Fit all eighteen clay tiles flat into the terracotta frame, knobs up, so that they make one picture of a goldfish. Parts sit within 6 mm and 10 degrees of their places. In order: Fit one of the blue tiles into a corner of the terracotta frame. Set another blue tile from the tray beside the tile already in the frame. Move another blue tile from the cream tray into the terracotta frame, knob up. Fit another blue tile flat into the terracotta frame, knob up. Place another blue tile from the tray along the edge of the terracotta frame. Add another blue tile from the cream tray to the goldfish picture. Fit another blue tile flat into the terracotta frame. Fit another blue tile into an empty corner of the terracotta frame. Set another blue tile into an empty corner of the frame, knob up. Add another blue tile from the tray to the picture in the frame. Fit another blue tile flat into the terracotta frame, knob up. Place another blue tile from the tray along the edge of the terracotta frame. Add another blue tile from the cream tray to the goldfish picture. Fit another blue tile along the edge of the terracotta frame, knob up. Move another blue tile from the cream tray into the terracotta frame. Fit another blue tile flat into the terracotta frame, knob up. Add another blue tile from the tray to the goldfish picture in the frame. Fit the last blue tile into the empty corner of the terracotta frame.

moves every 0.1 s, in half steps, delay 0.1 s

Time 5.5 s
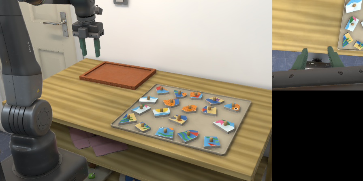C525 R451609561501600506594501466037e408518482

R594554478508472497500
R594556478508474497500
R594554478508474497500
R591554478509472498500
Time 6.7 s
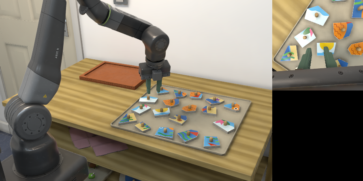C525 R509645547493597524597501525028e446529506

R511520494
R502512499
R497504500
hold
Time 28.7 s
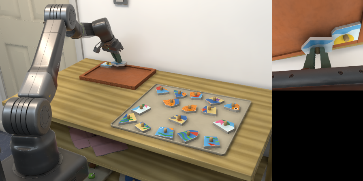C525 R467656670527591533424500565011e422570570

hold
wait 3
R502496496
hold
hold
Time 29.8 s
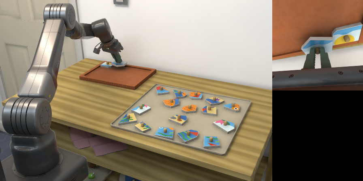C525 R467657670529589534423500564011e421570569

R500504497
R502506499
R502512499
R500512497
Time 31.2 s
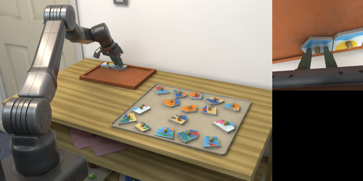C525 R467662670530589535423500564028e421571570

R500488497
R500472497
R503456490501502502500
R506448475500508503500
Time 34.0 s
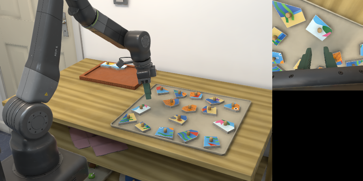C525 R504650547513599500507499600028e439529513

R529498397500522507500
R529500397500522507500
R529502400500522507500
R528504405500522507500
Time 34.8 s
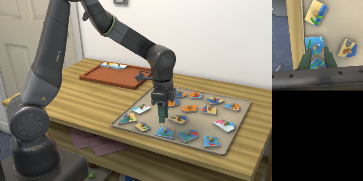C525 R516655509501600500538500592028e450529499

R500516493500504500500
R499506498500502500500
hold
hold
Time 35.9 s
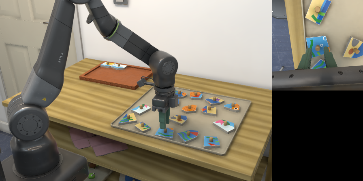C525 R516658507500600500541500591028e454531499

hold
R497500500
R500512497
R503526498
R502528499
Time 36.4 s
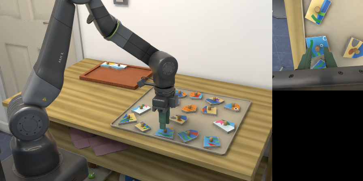C525 R516659507500600500541500591028e455531499

R497520500
R497510500
hold
hold
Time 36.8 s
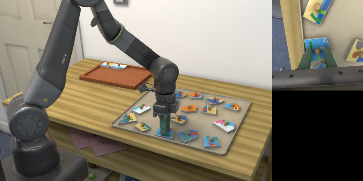C525 R516664507500600500541500591028e458534500

R497498500500500500479
hold
hold
hold
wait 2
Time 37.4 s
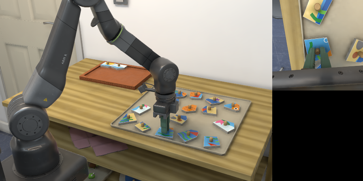C525 R516664507499600500541500591011e458534500

hold
R498498501499500498496
hold
hold
hold
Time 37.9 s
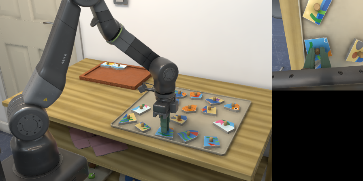C525 R516664507500600500541500591011e458534500

R499480498
R497460500500502500500
R490444513500508500500
R483440531500514500500
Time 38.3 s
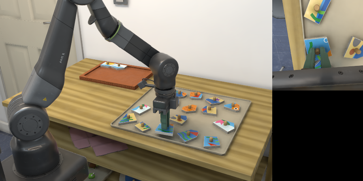C525 R516659508500600500542500591011e455532499

R473452556500520500500
R461470578500526500500
R455486593500528500500
R452496598503528500500
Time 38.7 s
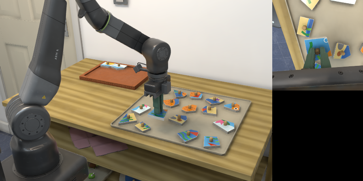C525 R510650521500600499556501583011e446528501

R451500601503530500500
R451500601500530500500
R451498601500528500500
R451498601501528502500
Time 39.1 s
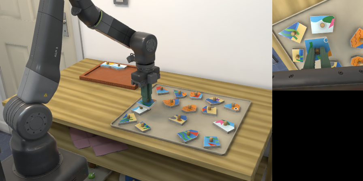C525 R500650543500600499573500568011e441528509

R453498599503528500500
R453500599503530500500
R450500599500530500500
R453498599500528500500
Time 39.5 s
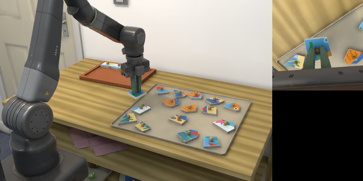C525 R490650565500600500586500551011e437530518

R453498599501528502500
R453498599501528502500
R453500599502528499500
R452498598502530499500
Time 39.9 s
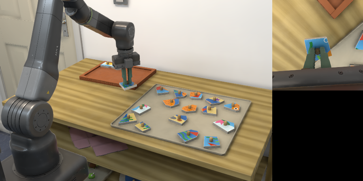C525 R479650587500600499595500532011e433534529

R452498598501530502500
R453498599501528502500
R453500599503528500500
R452498598502528499500
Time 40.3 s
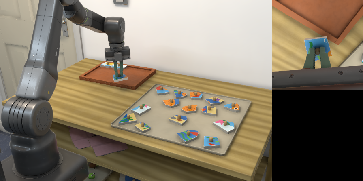C525 R469650609500600499599500511011e429540540

R452498598500528500500
R453498599501528502500
R454498598503530500500
R454498598502530499500
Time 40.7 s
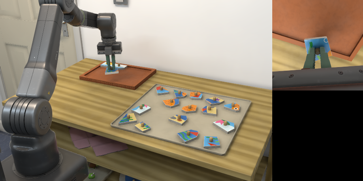C525 R459650630500600500599500489011e425550553

R454498598500528500500
R454500598501528502500
R457502591503528500500
R459506585503528500500
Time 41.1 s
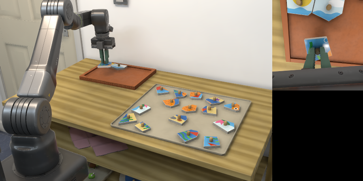C525 R449650652500600499595500468011e421564566

R467520568501526502500
R477534548500524500500
R488530527502516499500
R494520512503508500500
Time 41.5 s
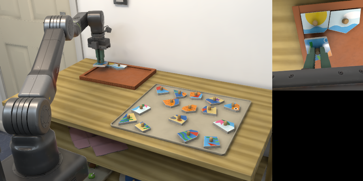C525 R442656666500600499587500451011e417583577

R500508503
hold
R500498497
hold
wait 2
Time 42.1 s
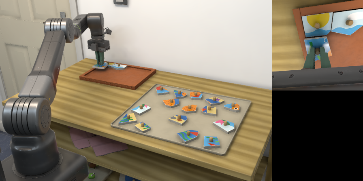C525 R442658667500600500586500449011e417586578

R502496496
R504496495
hold
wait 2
R501502494
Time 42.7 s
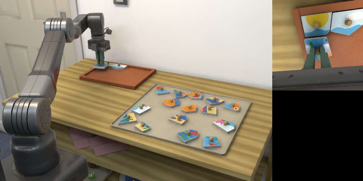C525 R442658666500600500586500449011e417585578

R500508493
R501510494499500498500
R500512497
R499514498
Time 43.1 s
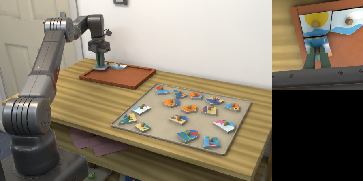C525 R442660666500600500586500449011e417585578

R499512498
hold
R500500497
hold
hold
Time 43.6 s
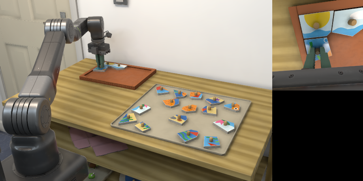C525 R442662666500600500586500449011e417586578

R500498497500500500517
hold
hold
hold
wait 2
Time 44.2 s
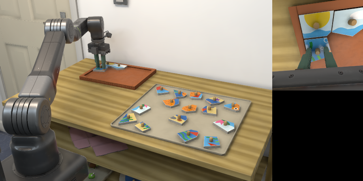C525 R442662666500600500586500449028e417586578

R500488497
R500472497
R508456491
R519446483
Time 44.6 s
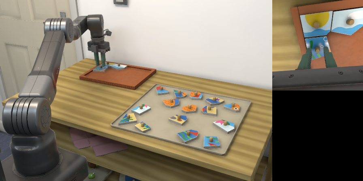C525 R442659666500600500586499449028e417585578

R538450468503498500500
R556466452504498499500
R574482438503498498500
R582494432503498498500
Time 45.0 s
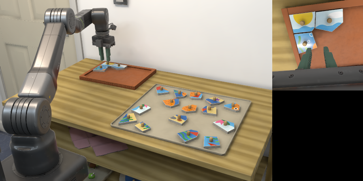C525 R452650658501600502586500450028e420575572

R588498430503498498500
R588498427503498498500
R586496429503498498500
R585496430503498498500
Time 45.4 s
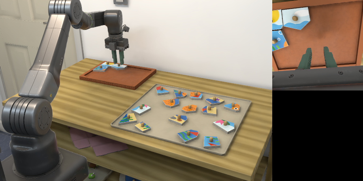C525 R470650644502600504587500451028e429563563

R585498430503498498500
R588500430503498498500
R588498430505498496500
R585498430
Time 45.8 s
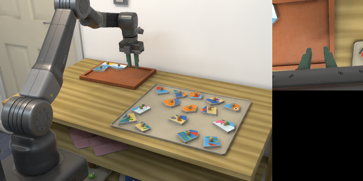C525 R489650629504600507588500453028e438556555

R585496430503498498500
R586500431503498498500
R585498430503498498500
R585498430503498498500
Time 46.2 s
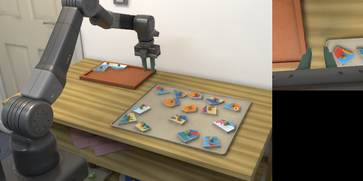C525 R508650614505599510589500454028e447553547

R585498430505498496500
R585498430
R585498430503498498500
R586500431504498499500
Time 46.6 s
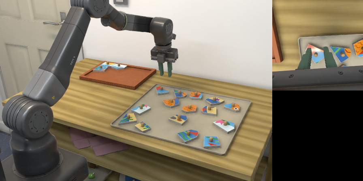C525 R526650599507599513589500455028e456552539

R585498430504498499500
R583496431503498498500
R583498431505498496500
R584500433
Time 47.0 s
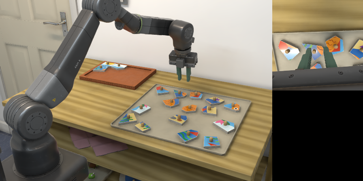C525 R545650584507598516590501457028e466554533

R585498430503498498500
R583498431503498498500
R583498431505498496500
R584498433
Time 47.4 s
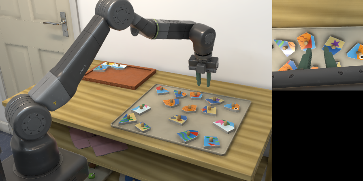C525 R564650569508598519591500458028e477559526

R580498433503498498500
R575504437503498498500
R564514446505498496500
R551530458
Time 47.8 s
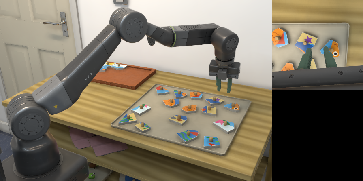C525 R581651555509597522591500460028e488568519

R532534473
R516530485502500499500
R505518494
hold
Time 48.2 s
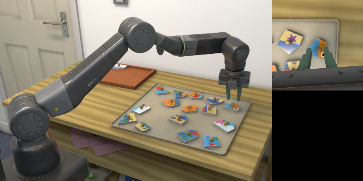C525 R588658550510597524592500460028e494575516

hold
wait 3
R496498501
R494498502
hold
